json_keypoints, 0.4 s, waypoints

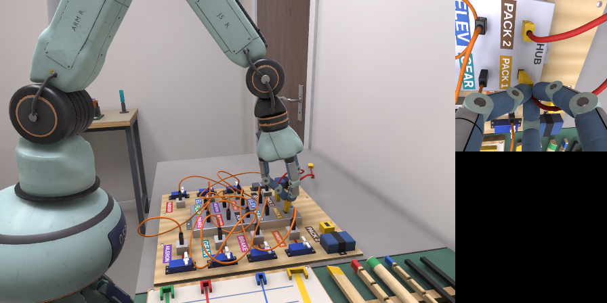R 445 -109 73, 20 -6 -98, 90 -37 20, 3, tips 0 -8 147, 9 5 147, -8 5 148. Base. Camera 227 -670 367, 15 94 -31, 99 -17 -4
{"arm": {"points": [421.3, -101.8, 190.7, 434.6, -104.8, 70.9, 455.3, -113.4, 75.6], "thumb": [0.0, -8.3, 147.1], "index": [9.3, 4.9, 147.4], "middle": [-8.1, 5.0, 147.6]}, "base": [0.0, 0.0, 0.000]}

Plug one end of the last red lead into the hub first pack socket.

{"arm": {"points": [422.1, -104.5, 185.6, 436.7, -108.1, 66.1, 454.7, -115.6, 70.2], "thumb": [0.0, -7.4, 146.8], "index": [7.1, 4.0, 146.3], "middle": [-6.9, 4.1, 146.0]}, "base": [0.0, 0.1, 0.000]}
